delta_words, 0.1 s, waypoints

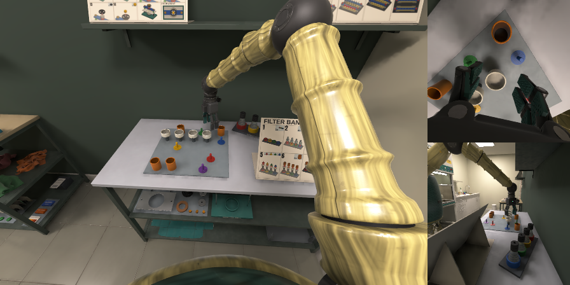R -18 512 780, 0 100 0, 52 0 -85, 72. Base. Head -13 40. Camera 644, 0 64 76, 100 0 0

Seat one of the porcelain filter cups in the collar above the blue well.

R left 15 down 9 near 10 tipaway 0 B500500500
